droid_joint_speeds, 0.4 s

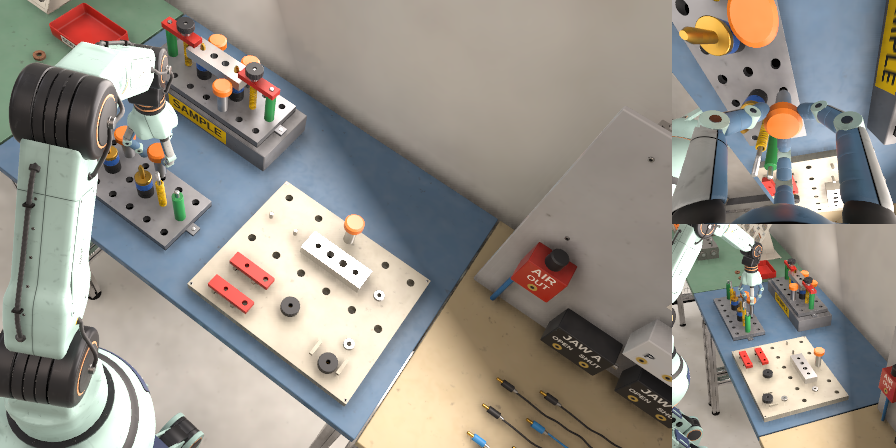R joints -29 25 101 -5 48 77, 426 235 97, -1 -1 -100, 71 -70 0, 37, tips 0 -27 146, 22 13 146, -23 14 146. Torso joints 280. Base. Camera -61 -377 1149, 48 18 -86, 57 -81 16

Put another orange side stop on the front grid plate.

[0.01, 0.06, 0.03, -0.01, -0.09, 0.00, 0.84, 0.000, 0.000, 0.000, 0.000, 0.000, 0.000, 0.000, 0.000, 0.000, 0.000, 0.000, 0.000, 0.000]
